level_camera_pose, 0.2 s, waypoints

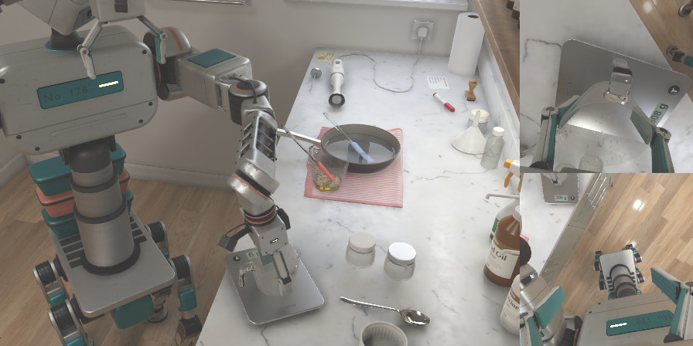R -291 443 1068, 0 100 0, -85 0 -53, 144. L 31 813 815, 17 98 8, -41 0 91, 98. Camera 859, 0 56 83, 100 0 0
R427611517500600500415500447144 L508703454517598508459500591098

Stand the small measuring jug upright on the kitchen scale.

L508703454517598508459500591130
